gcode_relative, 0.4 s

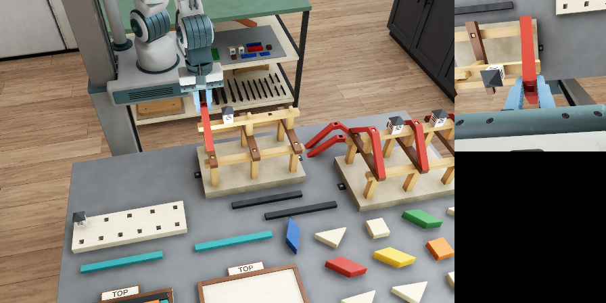R 180 -458 1132, -1 0 -100, -100 0 1, 19. Base. Camera 118 -1283 1816, 10 68 -73, 98 -18 -4

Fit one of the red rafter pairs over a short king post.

G91 G1 X3.7 Y-4.4 Z-24.5 A-0.1 B-0.5 C0.0 S0.2
